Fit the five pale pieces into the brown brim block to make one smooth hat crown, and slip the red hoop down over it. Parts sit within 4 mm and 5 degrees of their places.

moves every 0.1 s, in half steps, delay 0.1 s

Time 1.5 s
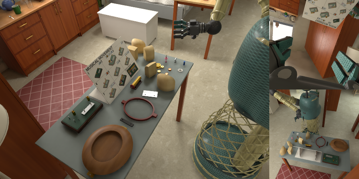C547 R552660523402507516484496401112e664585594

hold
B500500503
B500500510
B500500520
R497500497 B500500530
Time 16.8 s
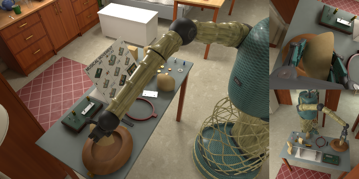C547 R441715375458587527552499585054e546614437

R489546444e488582464
R493530462
R498512482
R502502493
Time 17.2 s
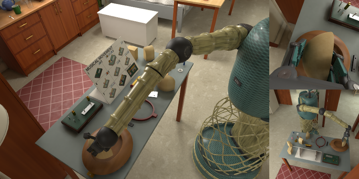C547 R438724365458586527552499586054e543632430

hold
hold
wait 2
R497510503
R494522506
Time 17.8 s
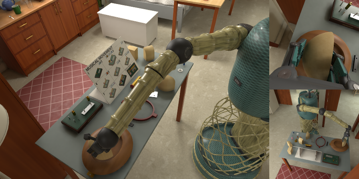C547 R439725364457586526551499586054e543633430

R495528504
R496526501501500502500
R500524500
R502520499
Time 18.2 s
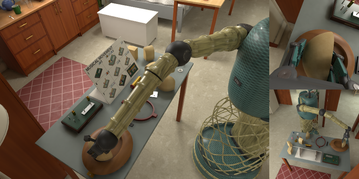C547 R437730365457586527552499586054e542637429

R502518499
R502516499
R502510499
hold
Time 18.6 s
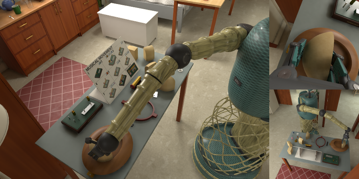C547 R437735365457586527552499586054e542640428

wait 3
R502498499
R501498497
hold
hold
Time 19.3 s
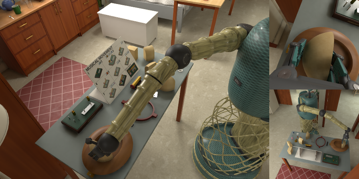C547 R438735365457586527552499586054e542640428

R501498502
R502498499
R502498499500500500513
R501498502
